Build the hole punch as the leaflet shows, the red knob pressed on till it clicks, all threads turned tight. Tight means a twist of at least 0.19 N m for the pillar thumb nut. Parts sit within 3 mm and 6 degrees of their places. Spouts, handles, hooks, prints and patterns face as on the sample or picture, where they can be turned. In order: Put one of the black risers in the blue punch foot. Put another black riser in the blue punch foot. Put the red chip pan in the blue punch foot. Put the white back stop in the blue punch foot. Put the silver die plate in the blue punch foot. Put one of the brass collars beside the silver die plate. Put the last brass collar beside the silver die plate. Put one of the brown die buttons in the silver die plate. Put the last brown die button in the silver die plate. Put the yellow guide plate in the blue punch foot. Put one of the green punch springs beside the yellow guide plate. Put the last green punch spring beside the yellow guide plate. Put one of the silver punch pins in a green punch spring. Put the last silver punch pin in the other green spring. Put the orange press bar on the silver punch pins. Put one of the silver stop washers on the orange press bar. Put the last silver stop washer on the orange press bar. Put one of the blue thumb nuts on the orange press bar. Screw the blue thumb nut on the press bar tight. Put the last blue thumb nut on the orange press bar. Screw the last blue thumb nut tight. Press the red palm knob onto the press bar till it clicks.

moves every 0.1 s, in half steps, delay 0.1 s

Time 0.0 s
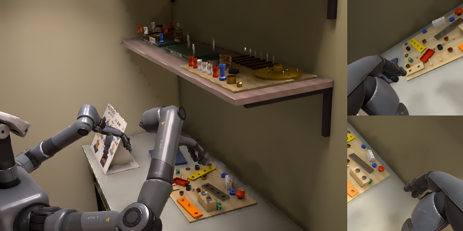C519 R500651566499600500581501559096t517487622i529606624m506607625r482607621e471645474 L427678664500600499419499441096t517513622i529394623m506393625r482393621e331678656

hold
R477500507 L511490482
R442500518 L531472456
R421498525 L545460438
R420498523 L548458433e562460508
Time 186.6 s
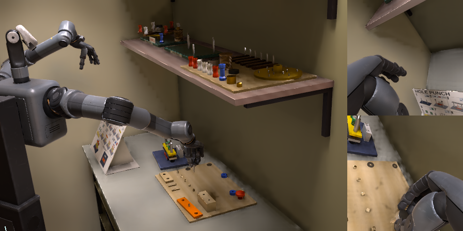C519 R509697667497600500554501584015t517531624i525562625m506563625r487541560e448606584 L385602775500600499451499413096t517513622i529394623m506393625r482393621e292595762

R469484600500510500500
R468482601502510501500
R466484601502510501500
R466484601502510501500
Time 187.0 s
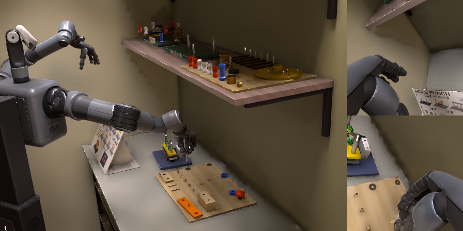C519 R501693689497600500560502580015t517531624i525562625m506562625r487541560e453615591 L385602775500600499451499413096t517513622i529394623m506393625r482393621e292595762

R469482600500510500500 L498500499
R468482601501510498500
R466482603503510499500
R466482603502510501500
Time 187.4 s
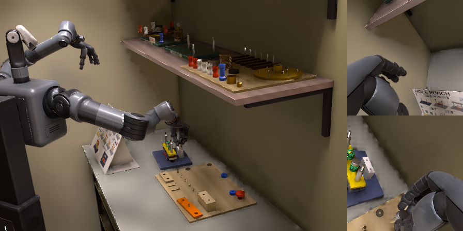C519 R494690712497600500566502575015t517531624i525562625m506562625r487541560e458629605 L385602775500600500451499413096t517513622i529394623m506393625r482393621e292595762

R466480601500508500500
R466482601500508500500t500507498i500495499
R467484599501510498500
R467486599501510498500
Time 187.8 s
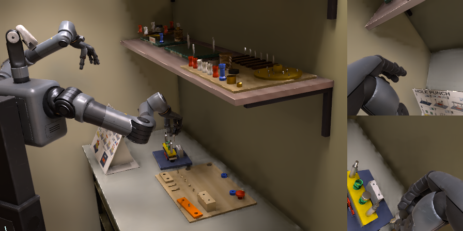C519 R486686734497600500571502570015t517531624i525562625m506562625r487541560e459639626 L385602775500600500451499413096t517513622i529394623m506393625r482393621e292595762

R467492599502510501500
R470504587502508501500
R477520568501506498500
R485528543501504498500
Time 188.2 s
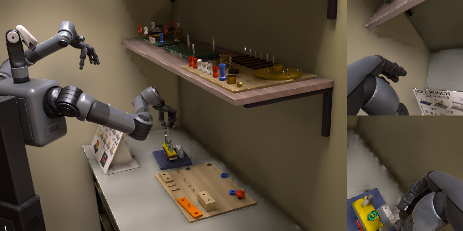C519 R479685756497600500576502565015t516530624i525561625m506562625r487541560e456644648 L385602775500600500451499413096t517513622i529394623m506393625r482393621e292595762

R493528519
R499522504
hold
R501502498
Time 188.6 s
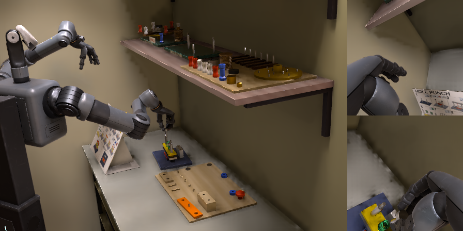C519 R477691762498600500577501563015t516530624i525561625m506562625r487541560e453646655 L385602775500600499451499413096t517513622i529394623m506393625r482393621e292595762

hold
R500500500
R499504502
R499514502498500499500
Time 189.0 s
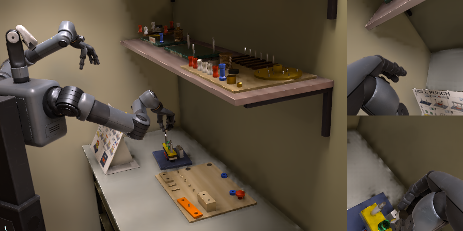C519 R477691762498600500577501563015t516530624i525561625m506562625r487541560e453646654 L385602775500600499451499413096t517513622i529394623m506393625r482393621e292595762

R501528503
R501542503498500499500
R501544503
R502536501
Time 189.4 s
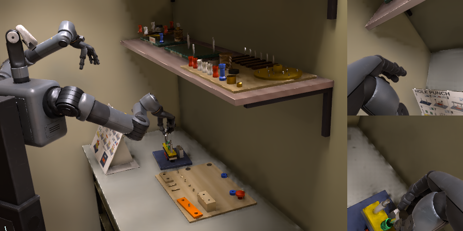C519 R477697762498600499577502563015t516530624i525561625m506562625r487541560e451648656 L385602775500600499451499413096t517513622i529394623m506393625r482393621e292595762

R500526500
R498518499e499500502
R500510500
hold
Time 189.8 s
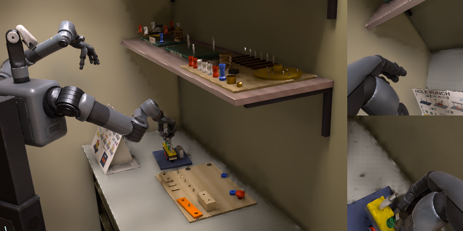C519 R477704763498600499577502563015t516530624i525561625m506562625r487541560e450649656 L385602775500600499451499413096t517513622i529394623m506393625r482393621e292595762

hold
hold
R499504497501500498500
R499510497
R498512499
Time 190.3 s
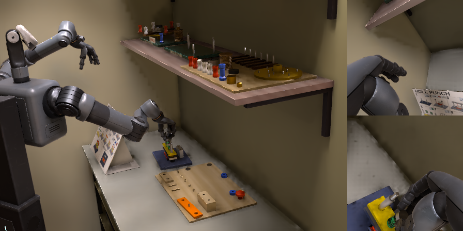C519 R477704763499600499577501563015t516530624i525561625m506562625r487541560e450650656 L385602775500600499451499413096t517513622i529394623m506393625r482393621e292595762

R500510500
hold
R500502500
hold
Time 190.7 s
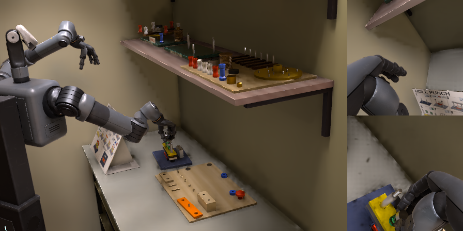C519 R477707762499600499577501563015t516530624i525561625m506562625r487541560e449650656 L385602775500600499451499413096t517513622i529394623m506393625r482393621e292595762

hold
Rt501506499i500497499m500497499
R500500500t500502500i500499500m500499500
Rt500499500i500501500m500501500
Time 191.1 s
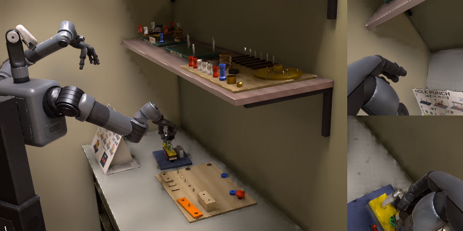C519 R477707762499600499577501563015t516530624i525561625m506562625r487541560e449650656 L385602775500600499451499413096t517513622i529394623m506393625r482393621e292595762

R498498499t500499500i500501500m500502500
R499486497t500498500i500502500m500502500
R502472490t500498500i500503500m500503500
R506460470500502500500t500495500i501507500m500505500r500500501
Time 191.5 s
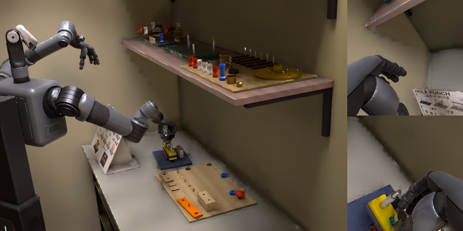C519 R477705762499600499577501563019t516528624i525563625m506565625r487541560e450650656 L385602775500600499451499413096t517513622i529394623m506393625r482393621e292595762

R509454445500504500500t501490500i501511500m500510500r500499504
R514460422500506500500t501488500i501513500m500512500r500499505
R517470403500506500500r500499505e526482409
R518484395500506500500r500500503
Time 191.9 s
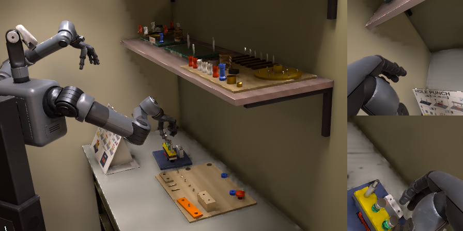C519 R480696749500600500579500561041t516518624i526576625m506576625r487540564e454648645 L385602775500600499451499413096t517513622i529394623m506393625r482393621e292595762

R518494395500506500500
R516504394500506500500
R516510394500506500500
R518516395498508499500
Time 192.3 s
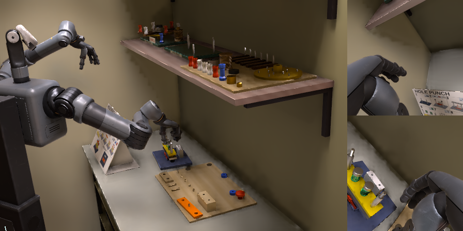C519 R484695725500600501582500557047t517515624i526578625m506578625r487540566e457644622 L385602775500600499451499413096t517513622i529394623m506393625r482393621e292595762

R518520395498508499500e492456413
R517522397500506500500
R517520397500506500500
R517520397500508500500
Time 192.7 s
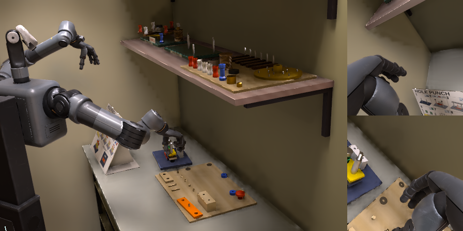C519 R488699702500600501585499552047t517515624i526578625m506578625r487540566e454635602 L385602775500600499451499413096t517513622i529394623m506393625r482393621e292595762

R517522397500508500500
R518522395500506500500
R518522395500506500500
R516522395500508500500e458470444
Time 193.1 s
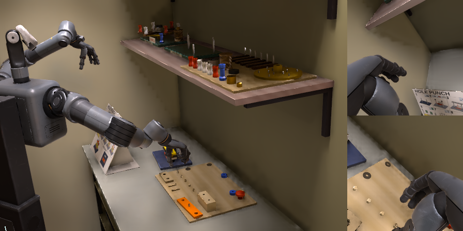C519 R492704679500600502588499547047t517515624i526579625m506578625r487540566e448625586 L385602775500600499451499413096t517513622i529394623m506393625r482393621e292595762

R516522395500508500500
R518522395500508500500 L500500500
R518522395498508499500
R518524395498506499500
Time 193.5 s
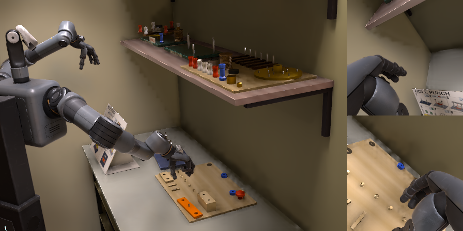C519 R496708656501600502591498542047t517515624i526579625m506578625r487540566e437620574 L385602775500600499451499413096t517513622i529394623m506393625r482393621e292595762

R516526401500506500500e456494470
R513532413500506500500e462502476
R511538429501506498500e471516486
R508536458e481524494
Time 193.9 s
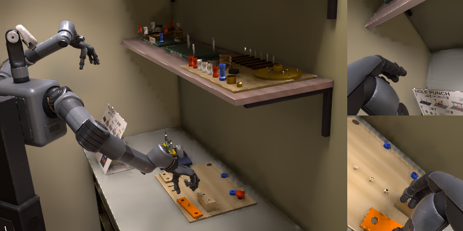C519 R499715635501600502593498538047t517515624i526579625m506579625r487540566e427619567 L385602775500600499451499413096t517513622i529394623m506393625r482393621e292595762

R502528484e491524501
R500516496e496514500
Re498502499
hold
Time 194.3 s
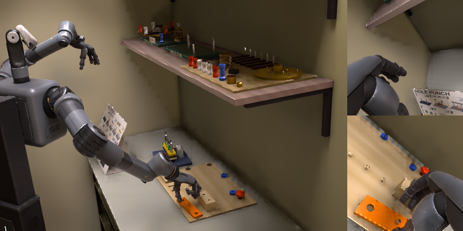C519 R500720631502600503593498537047t517515624i526579625m506578625r487540566e424623567 L385602775500600499451499413096t517513622i529394623m506393625r482393621e292595762

hold
R501510498
R503522499
R502534501
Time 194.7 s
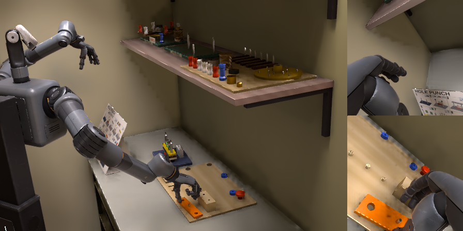C519 R500722631502600502593498537047t517515624i526579625m506578625r487540566e424624567 L385602775500600499451499413096t517513622i529394623m506393625r482393621e292595762

R500540500
R500532500
R497520501
R499510502
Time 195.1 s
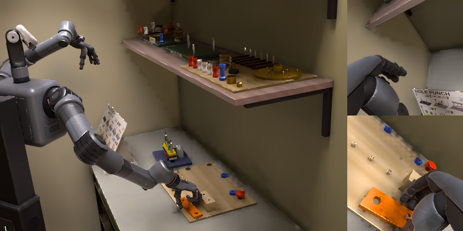C519 R500729631502600503593497537046t517515624i526579625m506577625r487540566e423631569 L385602775500600499451499413096t517513622i529394623m506393625r482393621e292595762

hold
hold
R502500501500500504500m500502499
R502498501
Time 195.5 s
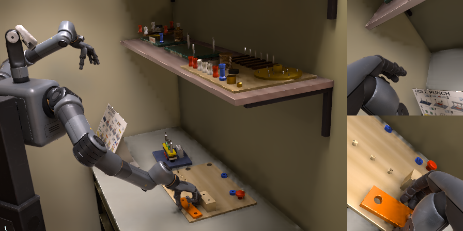C519 R500729631502600503593497537046t517515624i526579625m506577625r487540566e423632569 L385602775500600499451499413096t517513622i529394623m506393625r482393621e292595762

R502498501499500504500
Rm500503500
Rm500504500
hold
Rt500504500i500496500m500500501
Rt500506500i499494500m500497501
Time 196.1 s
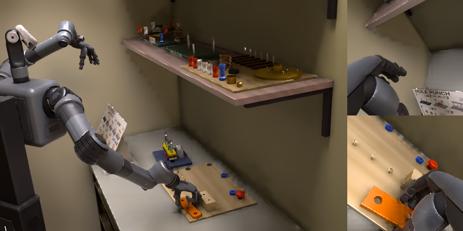C519 R499729631500600502593499537047t516515624i526579625m506578624r487540566e424631569 L385602775500600499451499413096t517513622i529394623m506393625r482393621e292595762

Ri499493500m500496501
Rt500505500i499493500m500495500
Rt500501500m500494500
Rt501508499i500494499m500496499
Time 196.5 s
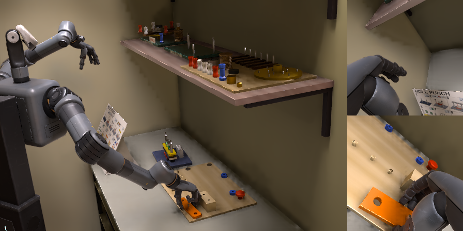C519 R500729631500600502593499537038t516519624i526572625m506574625r487540566e425630569 L385602775500600499451499413096t517513622i529394623m506393625r482393621e292595762

R499500497t502525493i499488496m500490496r500500498
Rt504540486i499481494m500484494r500500497
Rt505542483i498479493m500482493
R498494499t505541484i498477493m500480493r500500497
